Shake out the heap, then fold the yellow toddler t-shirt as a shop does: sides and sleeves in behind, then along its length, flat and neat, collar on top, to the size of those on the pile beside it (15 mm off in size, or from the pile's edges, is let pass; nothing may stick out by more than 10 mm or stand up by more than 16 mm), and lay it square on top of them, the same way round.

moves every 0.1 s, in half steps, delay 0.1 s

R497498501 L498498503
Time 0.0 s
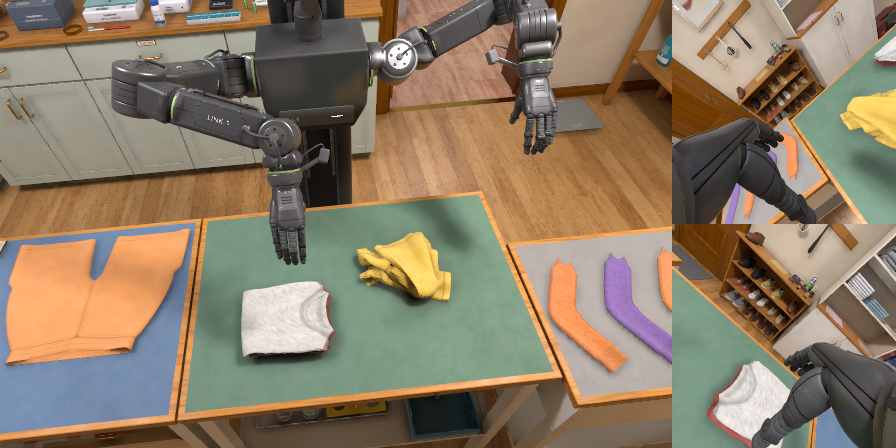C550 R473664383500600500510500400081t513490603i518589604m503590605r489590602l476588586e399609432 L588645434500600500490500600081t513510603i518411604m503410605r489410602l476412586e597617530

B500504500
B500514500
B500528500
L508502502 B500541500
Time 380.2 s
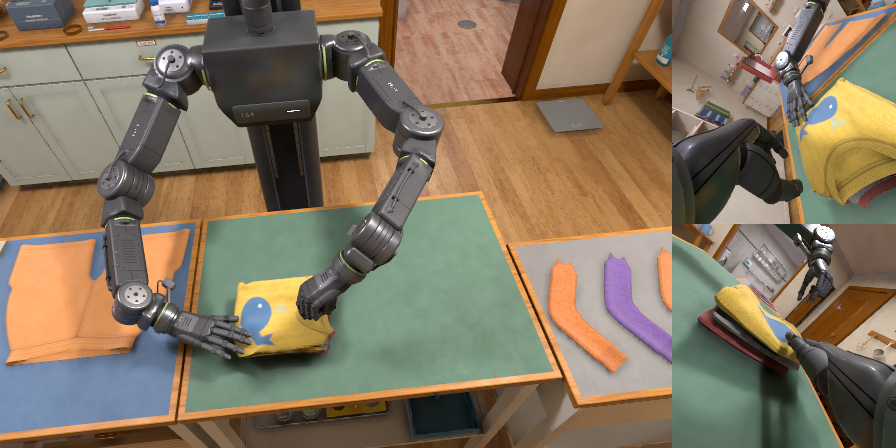C550 R427713353538592490589461477025t547587563i523618584m504631580r485622582l466603572e369670430 L480684353492598479595514528019t513483604i513439605m505463562r492466556l482467550e534643435

R498478536500484500500i500502498m500498505r500500499
R496488557501480498500i500503497r500501498
R493492578501478498500
R494494584501480498500i500502498r500502498
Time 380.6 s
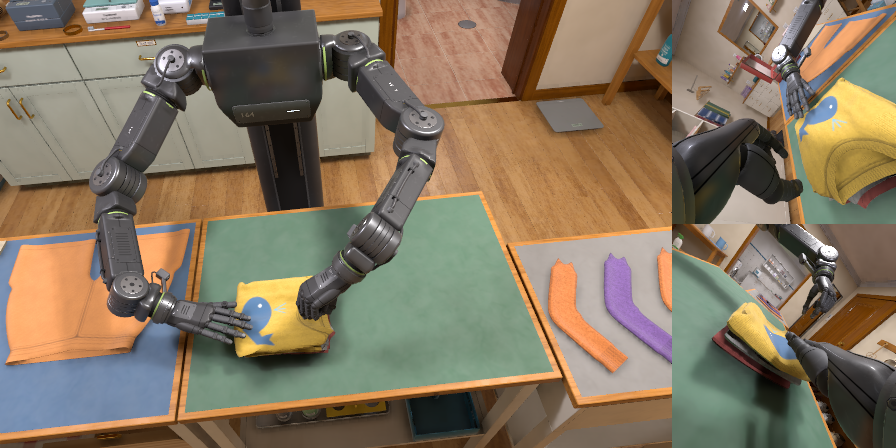C550 R427710360538592494591461486025t547587563i523620582m504629585r485620584l466603572e365669431 L481684353492598479595514528019t513483604i513439605m505463562r492466556l482467550e534643435

R496496560501486498500
R499498531i500501498
Rr500502498
hold
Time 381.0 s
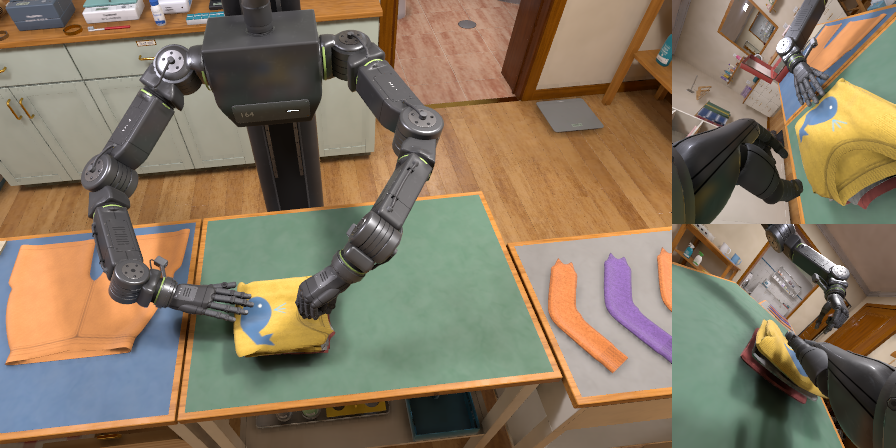C550 R426709369539592497592460493025t547587563i523621582m504629585r485622582l466603572e358670436 L480683353492597479595514528019t513483604i513439605m505463562r492466556l482467550e534643435

Ri500501499
R501500503
R501504503
R502508501i500501498
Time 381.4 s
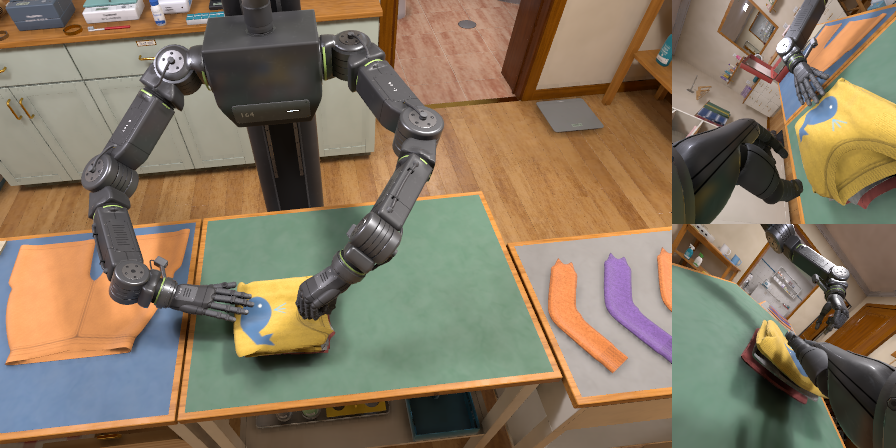C550 R426709369540592497592460493025t547587563i523621582m504629585r485623581l466603572e358670436 L480683353492598479595514528019t513483604i513439605m505463562r492466556l482467550e534643435

R502512501
R502512501
R501514503i500501499
R501512503i500502498
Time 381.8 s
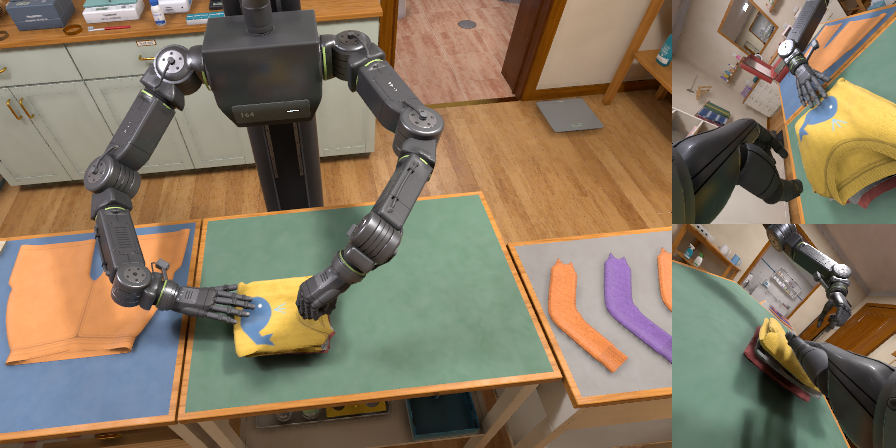C550 R426712369540592497591460493025t547587563i523620583m504629585r485623581l466603572e359671436 L480684353492598479595514528019t513483604i513439605m505463562r492466556l482467550e534643435

R501512503i500501498
R502512501i500502498
R502512501i500500499
R501512503i500499500
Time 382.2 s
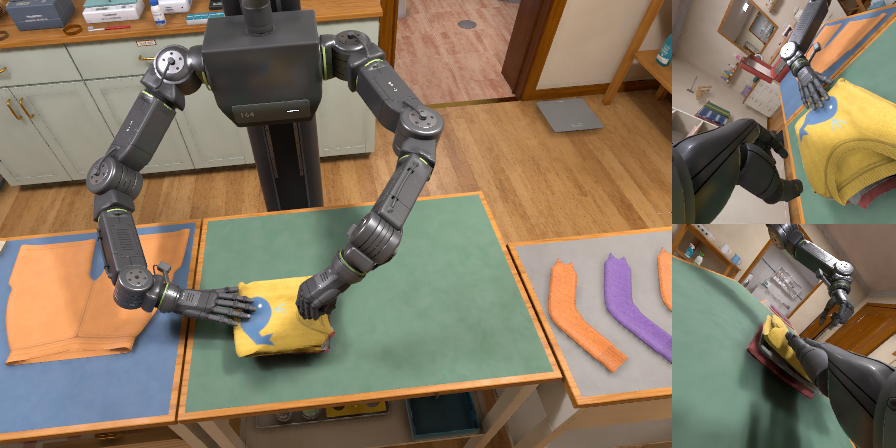C550 R426714369540592497591460493026t547587563i523621580m504629585r485623581l466603572e359672436 L480683353492598479595514528019t513483604i513439605m505463562r492466556l482467550e534643435

R503512504i500499501e506500497
R501512503
R501512503
R501512503
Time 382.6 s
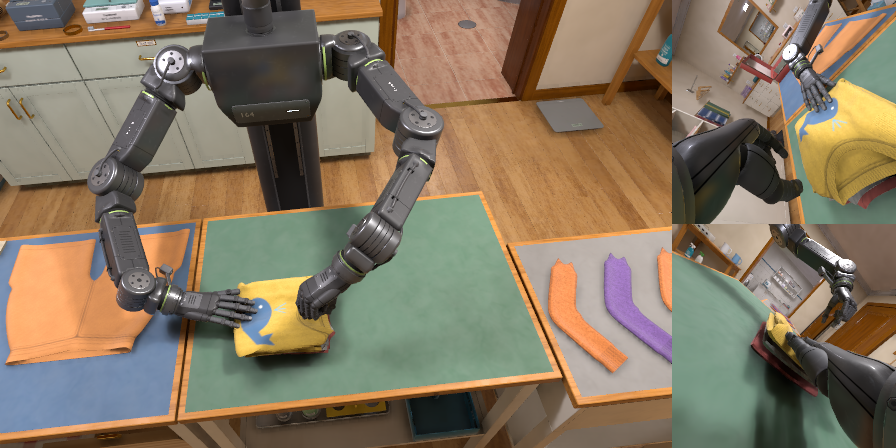C550 R427716369540592497591460493025t547587563i523621581m504629585r485623581l466603572e360673436 L480683353492597479595514528019t513483604i513439605m505463562r492466556l482467550e534643435

R501514503501502498500
R502514501
R502512501
Rm500499502
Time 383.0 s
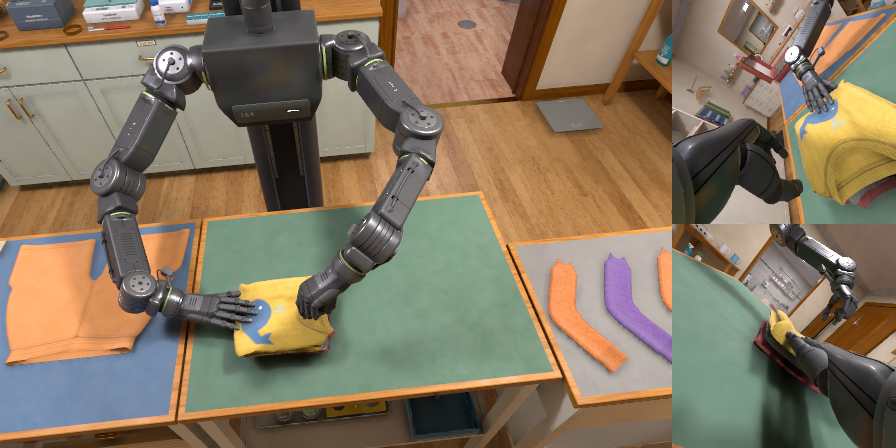C550 R427719369541591497591459492026t547587563i523622580m504630584r485623581l466603572e361674437 L480683353492597479595514528019t513483604i513439605m505463562r492466556l482467550e534643435

R502506501499500502500i499498502
Ri499498503m500497503
Rt499500500i499497504m500497503
Rm500497503r500499500
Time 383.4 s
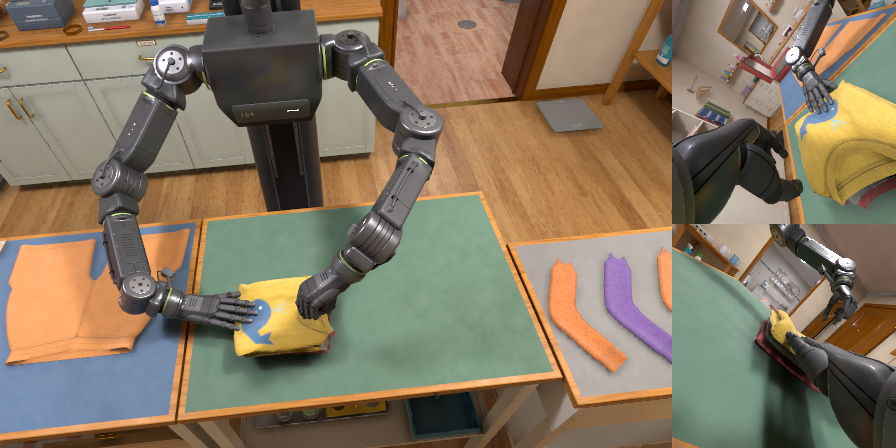C550 R427719369542591497591458493027t547587562i523622579m504631584r485623580l466603572e362674437 L480683353492597479595514528019t513483604i513439605m505463562r492466556l482467550e534643435

Ri499496504m499496504r500499500
R501486503i499496504r500499499
R501458503i499496504m499496505r500500498
R501444507500498504500m500497504r500500497
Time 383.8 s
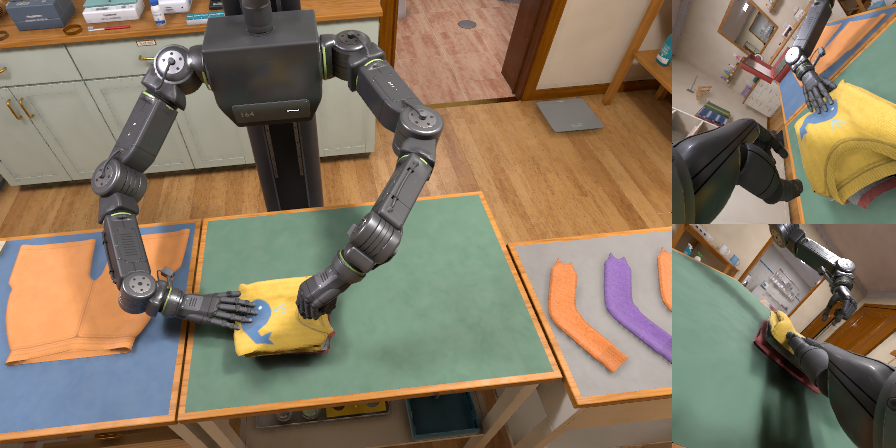C550 R427718369541591497591458493024t546587562i522620581m503628585r485622582l466603572e361674437 L480684353492597479595514528019t513483604i513439605m505463562r492466556l482467550e534643435

R501448514501492503500i500499501m500500501r500501498
R502464538499486502500t501500500i501502498m500502498
R503478564499482502500r500500501e471492516
R502488565499484502500e469494519
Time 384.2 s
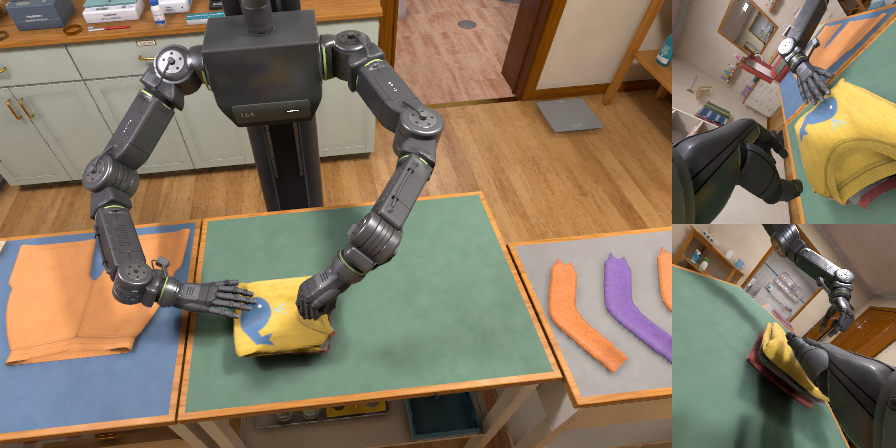C550 R427710372540592499592460497024t547587562i522619582m503628587r485622581l466603572e358671437 L480684353492598479595514528019t513483604i513439605m505463562r492466556l482467550e534643435

R502494545
hold
R502500505
hold
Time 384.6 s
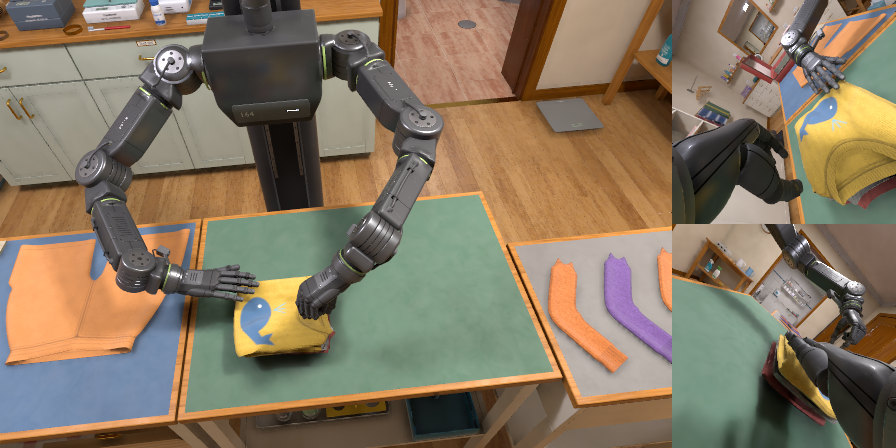C550 R427709379539592500592461503025t547587562i523620582m503629586r485622582l466603572e353670440 L480683353492597479595514528019t513483604i513439605m505463562r492466556l482467550e534643435

hold
R499500502
R495502502501500498500
R491506500
R489508499502500497500
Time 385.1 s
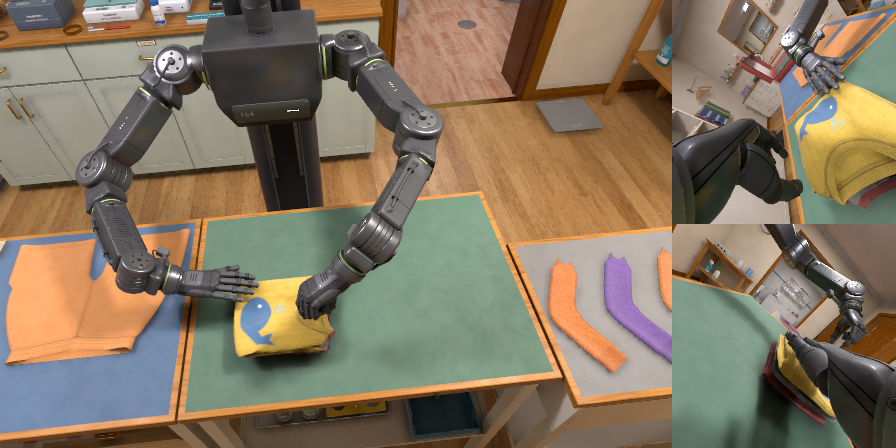C550 R427709379540592501592460502025t547587562i523620582m503629586r485622582l466603572e353670440 L480683353492597479595514528019t513483604i513439605m505463562r492466556l482467550e534643435

R490508497
R492508498500500496500
R494510499
R496512503
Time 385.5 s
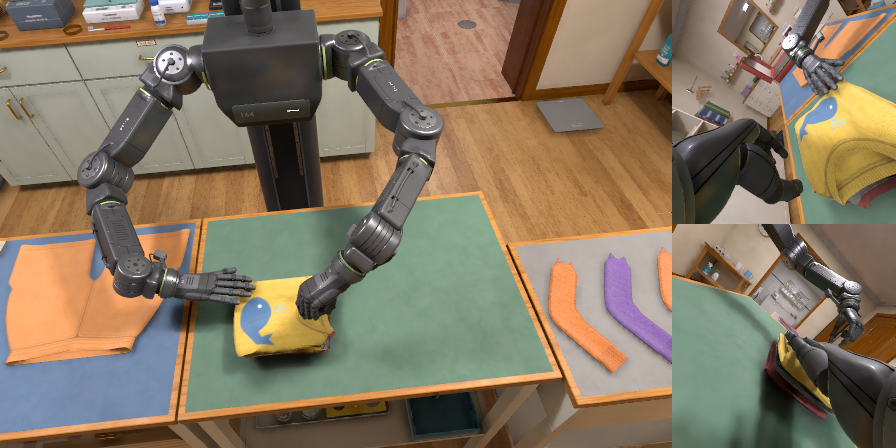C550 R425711378542591502591458502025t547587562i523620582m503629586r485622582l466603572e354671440 L480684353492598479595514528019t513483604i513439605m505463562r492466556l482467550e534643435

R499512502
R499512502
R499512502
R501512503
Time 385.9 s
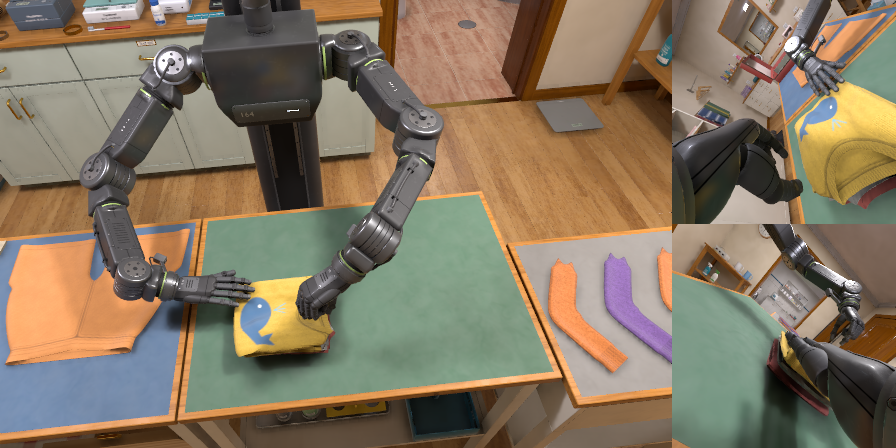C550 R425713378542591502591458502025t547587562i523620582m503629586r485622582l466603572e354672440 L480683353492598479595514528019t513483604i513439605m505463562r492466556l482467550e534643435

R501512503
R501512503
R501512503
R501514503
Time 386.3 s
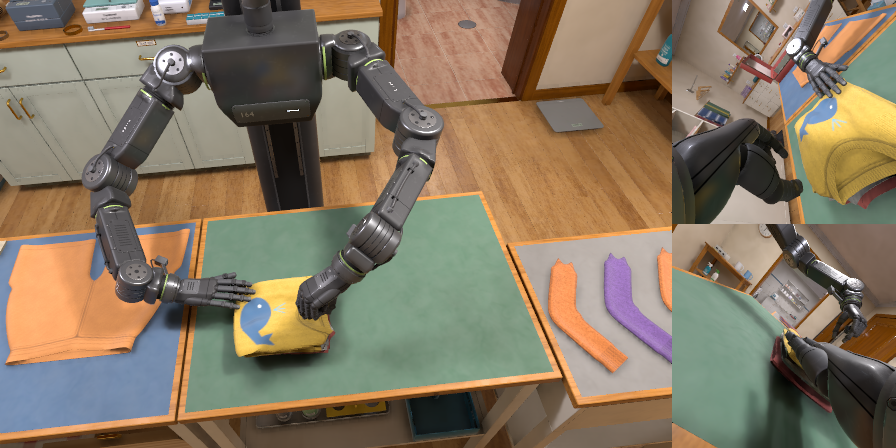C550 R424716378542591502591458502025t547587562i523620582m503629586r485622582l466603572e355673441 L480683353492598479595514528019t513483604i513439605m505463562r492466556l482467550e534643435

R501514503
R501514503
R501514503
R501514503m501499501
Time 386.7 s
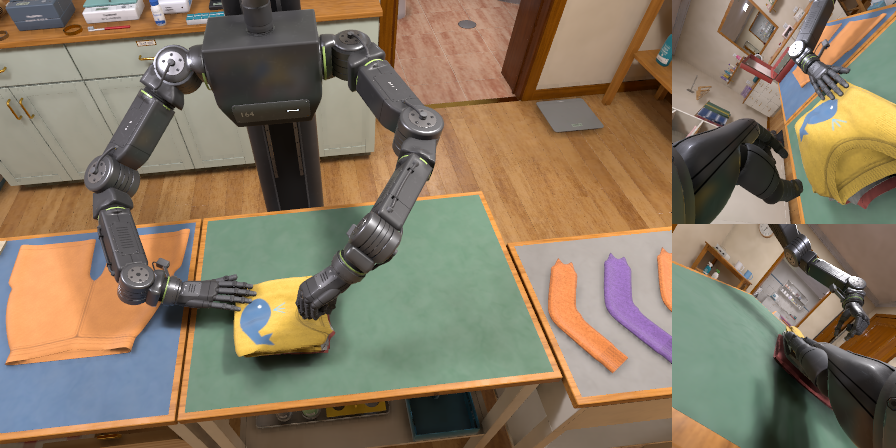C550 R425718378543590502590457502026t547587562i523621581m503630585r485622581l466603572e356675441 L480683353492597479595514528019t513483604i513439605m505463562r492466556l482467550e534643435

R501514503m501498502
Rr500498502
R502508501i500498503m501496505r500497503l500501500
Ri500497504m501495506r500496504
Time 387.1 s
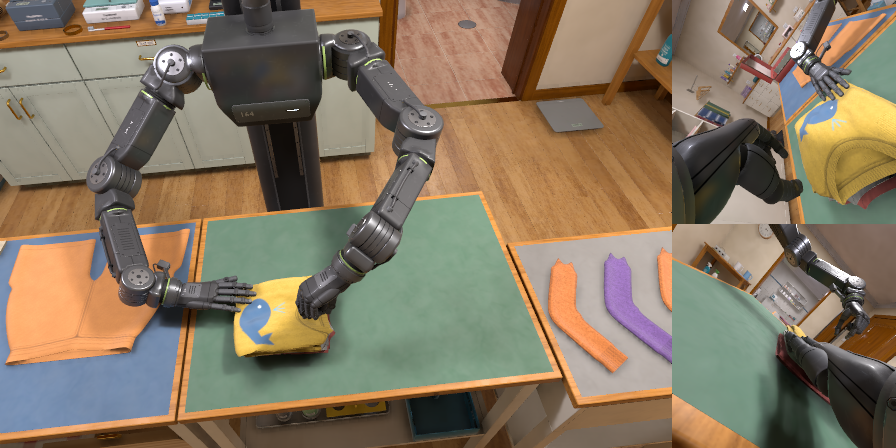C550 R424719378544590501590456502028t547587562i523623578m503632582r485624579l466603572e356676441 L480683353492597479595514528019t513483604i513439605m505463562r492466556l482467550e534643435

Ri500496505m501494507r500495505
R501500503499500502500i499495506r500495506
R501500503501500503500m500493507
Rm501493507r500495506
Ri500496505m501494507
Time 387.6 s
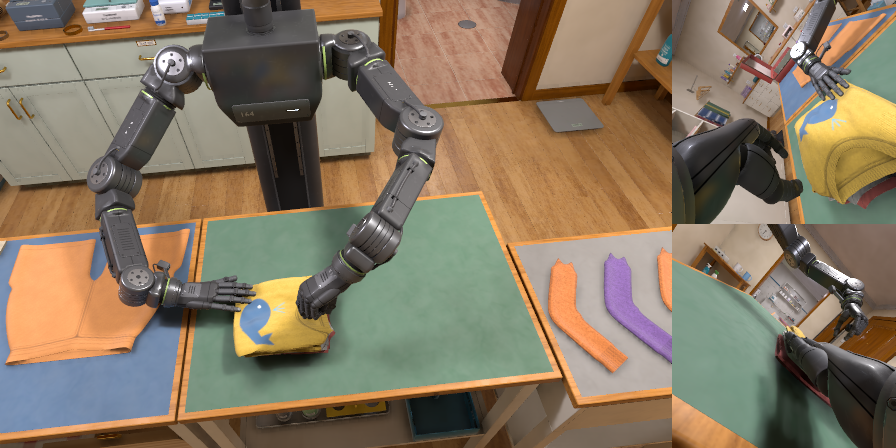C550 R425719378545589501589455502026t547587562i522621580m503630584r485622581l466603572e356676441 L480684353492597479595514528019t513483604i513439605m505463562r492466556l482467550e534643435

hold
Ri500496504
R500504500
R502482501m501494506
